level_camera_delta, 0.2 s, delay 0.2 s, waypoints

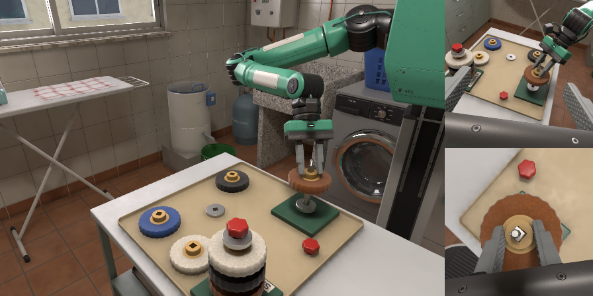R 213 392 672, 3 85 -53, -100 0 -5, 33. L 408 142 437, -79 36 50, 54 4 84, 110. Base. Camera 533, 0 44 90, 100 1 0

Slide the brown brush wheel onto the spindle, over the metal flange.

R500556500500501500467 L500500500500500500500 B500500500
